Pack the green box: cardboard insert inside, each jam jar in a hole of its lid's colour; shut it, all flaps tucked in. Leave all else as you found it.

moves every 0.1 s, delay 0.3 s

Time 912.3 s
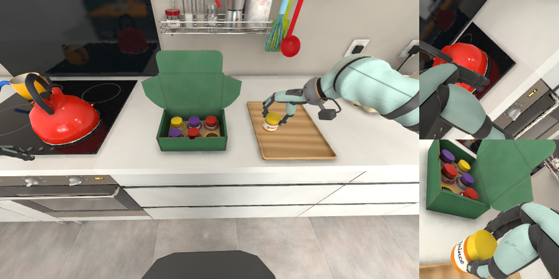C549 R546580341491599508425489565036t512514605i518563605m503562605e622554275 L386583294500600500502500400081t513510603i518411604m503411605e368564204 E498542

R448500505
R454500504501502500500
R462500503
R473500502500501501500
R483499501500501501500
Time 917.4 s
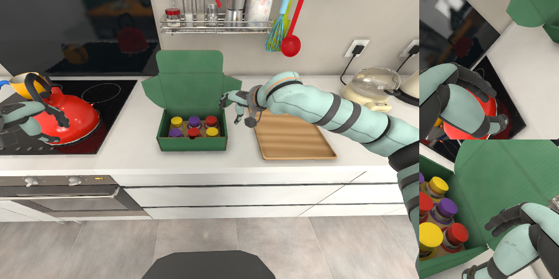C549 R519583351484595527443469576060t513503605i518575606m503576605e606563290 L412568317499598520502520402035t513482604i518436605m504434605e365559236 E498542

R526503517512511508500 L537477531509501499500e523507557
R516502521510508506500 L538477531509500500500
R507502524506505504500 L538477530509500500500
R500501521 L537477530509501500500
R496500516 L537478530509501500500
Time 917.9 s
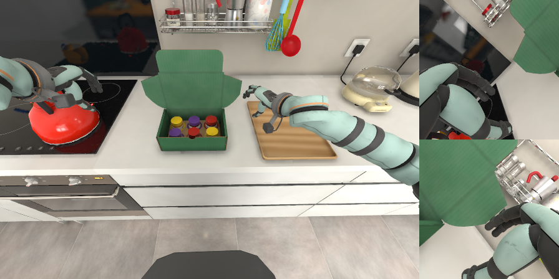C549 R537582359478583552466444575060t513503605i518575606m503576605e615573278 L432556334499594535502535406042t513488604i518433605m504433605e373553263 E498542

R496498509 L537477529510500500500
L537478529510500500500
R500498498 L537483529510501500500
L537489528510501499500
L532498522509500499500
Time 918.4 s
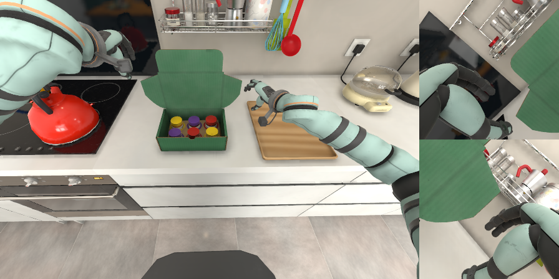C549 R538583370478579557471439574060t513503605i518575606m503576605e611577281 L452544351499587549501550413042t513488604i518433605m504433605e391552286 E498542

L526507516509500500500
L518508511507501500500
L511506506505501500500
L505502502
L502500500
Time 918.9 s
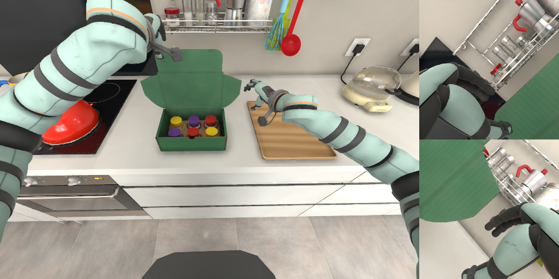C549 R537583370478579557471439574060t513503605i518575606m503576605e610577281 L470540365499578563501563422042t513488604i518433605m504433605e407555298 E498542

L500499499
hold
hold
hold
R499498499 L499498498
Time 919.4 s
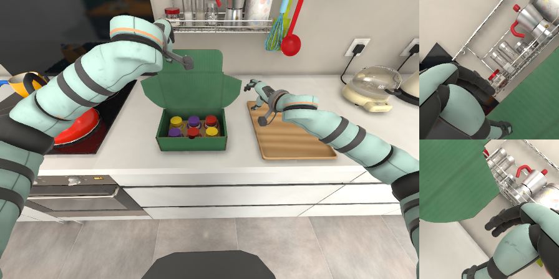C549 R538583370478579557471439574060t513503605i518575606m503576605e610577281 L474542367499575566501566425042t513488604i518433605m504433605e410557299 E498542

R498498499 L498497498
hold
L499498498
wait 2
L504514508
L507528516
L505529514
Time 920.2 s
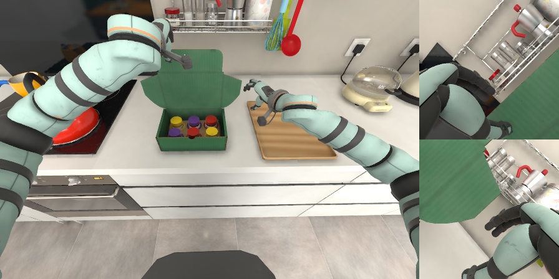C549 R537583370478579557471439574060t513503605i518575606m503576605e610577281 L473542367499575566501566425042t513488604i518433605m504433605e410556298 E498542

L503523507501500500500
L500512499507500500500e497510496
L499502494513500500500e493509495
L499499492516500500500e493511494
L500500492516500500500e495513494
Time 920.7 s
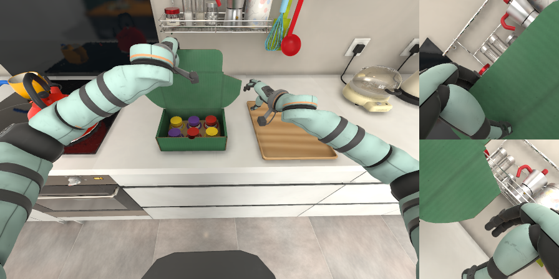C549 R537583370478579557471439574060t513503605i518575606m503576605e610577281 L476554373499575567501567425042t513488604i518433605m504433605e411563298 E498542

L500500493516500500500e494512494
L499501494516500500500e496512495
L500501495516500500500e497511496
L499501496516500501500
L499502496516500501500
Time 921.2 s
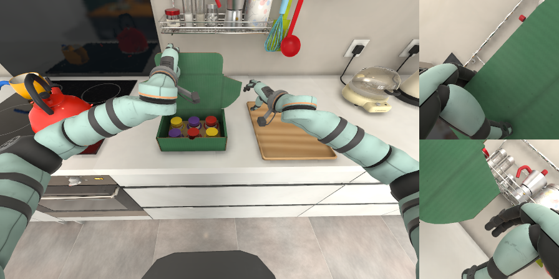C549 R537583370478579557471439574060t513503605i518575606m503576605e610577281 L476554371499554584501584446044t513489604i518432605m504433605e408569295 E498542

L499504495515500500500
L500510491512500500500i500503500
L500517487508500500500
L499523488506500500500i500507500e499515492
L499526493505499501500i500511501e499513493
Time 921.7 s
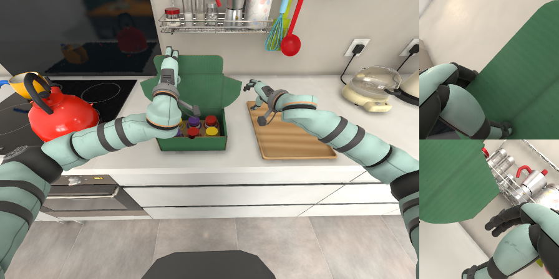C549 R537583370478579557471439574060t513503605i518575606m503576605e610577282 L476554368499528596500596472045t513489604i518431605m504433605e407575293 E498542

L499516498i500511501
L499506500501500500500i500509501
L500501499501500500500
Lm500502500
L499500500
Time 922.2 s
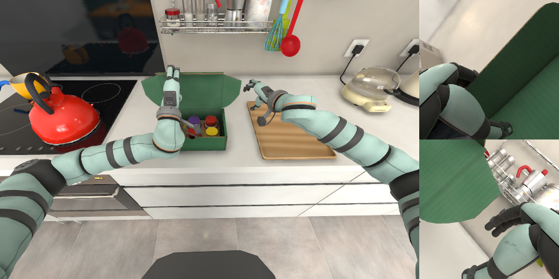C549 R537583370478579557471439574060t513503605i518575606m503576605e610577281 L476563363499517599500599483044t513488604i518432605m504432605e406582289 E498542

L499500501i500506499
L496497502496499500500
R499499499 L490490503489499500500
R498498499 L485485504485500500500i499505499
R497498499 L484483503483500500500i499503499
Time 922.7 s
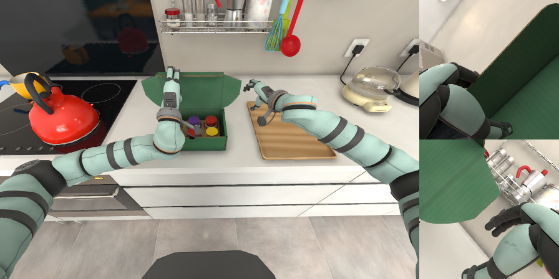C549 R537583370478579557471439574060t513503605i518575606m503576605e610577282 L476563363499516599500599484043t513488604i518434606m504432605e406582290 E498542

L482483502483500499500i499500500e488479501
R498498498 L480484501484500499500i500498500e485476499
L473486500485500500500i500497501
R498498499 L462490499486500500500i500496500m500499500
L456498500488502500500t500504500i500493500m500496500
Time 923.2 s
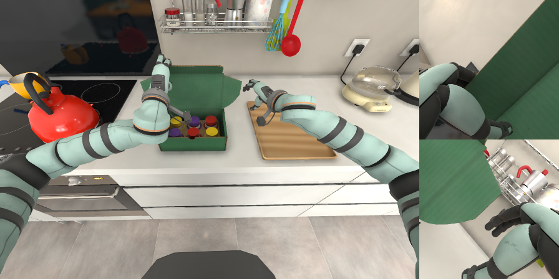C549 R537583370478579557471439574060t513503605i518575606m503576605e610578281 L469557364499541591501591459040t513488604i517438605m504433605e400574289 E498542

R498498499 L457508502489506501500t500509500i500489500m500491500e465476470
R498498499 L461515503489509501500t500508500e468475468
L465520503490512501500e474479469
R499499499 L471525503491513501500e480485473
R499499499 L478530504491513501500
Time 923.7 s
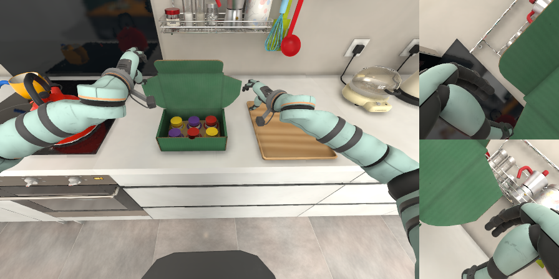C549 R536583370478579557471439574060t513503605i518575606m503576605e609578282 L450556365502563578497578437050t513492605i517430605m504429605e384561279 E498542

L487533504492511501500
R500499499 L496533504494509501500
R499499499 L502528503495507501500
L504520501497504500500
R500498498 L504511499498502500500
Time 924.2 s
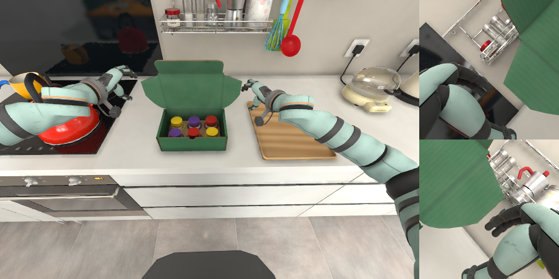C549 R535583370478579557471439574060t513503605i518575606m503576605e609578282 L436572367516575564480566427060t513497604i517424605m504424605e375554267 E498542

R500498498 L502504499
hold
hold
hold
hold
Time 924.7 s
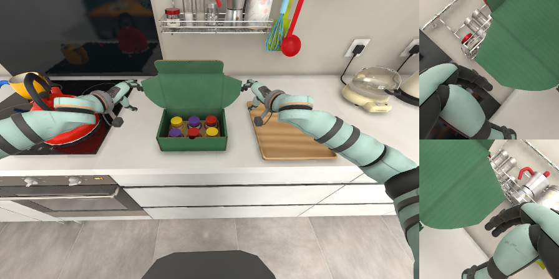C549 R535583370478579557471439574060t513503605i518575606m503576605e609578282 L437583368520579558474561425060t513497604i517424605m504424605e376557268 E498542

L501498499
R501499499 L502497499
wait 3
R496498497 L505499497
R492498495 L509499494
R493498492 L507498492
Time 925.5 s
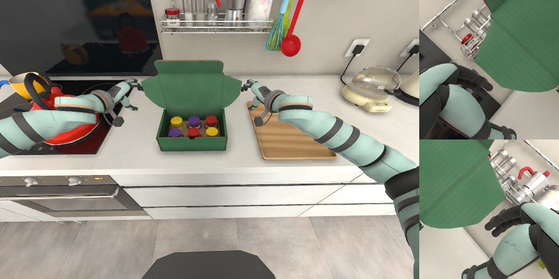C549 R535583370478579557471439574060t513503605i518575606m503576605e609578282 L437582368520579558474561425060t513497604i517424605m504424605e376557268 E498542

R496498489 L505498489
R497499487 L504499487i501500500
R496498485 L506498485
R494498484i501501499 L509498484
R491499483 L511499484
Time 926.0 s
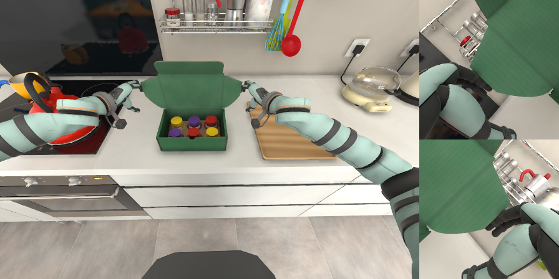C549 R532583367478579557472439574060t513503605i518575606m503576605e608580282 L440582365520579558475561425060t513497604i517425605m504424605e376558267 E498542

R488499483 L513499484i503498500
R487499485i502503500 L514499486i503498500
R486499488i502503500 L516499488i503498500e503502505
R485499490i502502500 L517500490e504503507
R483499491i502501500 L518500492
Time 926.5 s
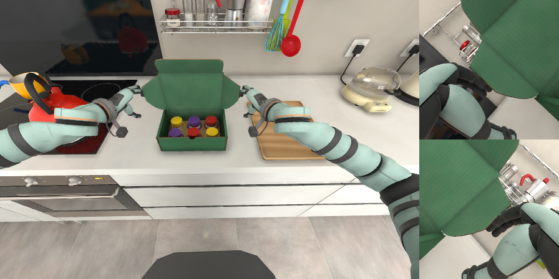C549 R529583359478579558472438574059t513503605i516574605m503576605e608583281 L444582358520579558475562425060t513497604i517425605m504424605e374559265 E498542

R484499493 L516499494i501500500
R490499495 L510499496
L504499498i501501500
Li500501500
hold
